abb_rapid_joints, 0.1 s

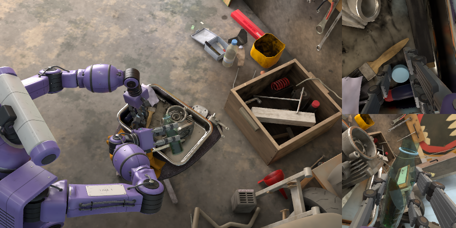R joints 116 51 -101 107 -9 -89 -114, 783 -45 547, 97 -8 -22, 12 -63 77, 46. L joints 81 47 -27 76 60 -82 141, 756 163 394, 10 -24 -97, -92 -38 0, 32. Torso joints 78. Camera 251 -699 2062, 32 41 -85, 86 -50 9
T_ROB_R: MoveAbsJ [116.0,50.6,-101.5,107.0,-8.8,-89.1,-113.6], vmax, fine, tool0;
T_ROB_R: g_MoveTo 45.5;
T_ROB_L: MoveAbsJ [81.3,47.3,-26.7,75.7,59.7,-81.9,140.6], vmax, fine, tool0;
T_ROB_L: g_MoveTo 31.6;
Set_torso [78.0];

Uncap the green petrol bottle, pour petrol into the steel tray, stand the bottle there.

T_ROB_R: MoveAbsJ [116.0,50.6,-101.5,107.1,-8.8,-89.1,-113.7], vmax, fine, tool0;
T_ROB_R: g_MoveTo 39.0;
T_ROB_L: g_MoveTo 19.7;
